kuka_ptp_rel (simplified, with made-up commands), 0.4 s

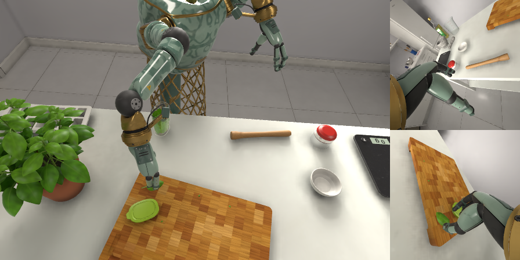R joints 118 12 -71 69 -94 57 120, 446 -477 976, -2 1 -100, 91 -41 -2, 22, tips 13 15 104, 13 63 105, 6 37 62. L joints 140 11 75 90 103 78 -103, 403 -5 1090, 0 0 -100, -100 0 0, 81, tips 13 10 103, 18 -89 104, 3 -89 105. Torso joints 647. Camera 677 -586 1505, -41 44 -80, 68 73 6

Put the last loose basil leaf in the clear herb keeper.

R: PTP_REL {A1 -2.60, A2 0.45, A3 3.29, A4 2.21, A5 3.58, A6 -3.13, A7 -4.53}
R: GRIP(8.6)
R: SET_thumb({thumb_x 0.1, thumb_y 6.0, thumb_z 0.2})
R: SET_index({index_x 0.0, index_y -7.3, index_z 0.3})
L: PTP_REL {A1 0.07, A2 0.05, A3 0.03, A4 0.13, A5 0.02, A6 0.02, A7 0.08}
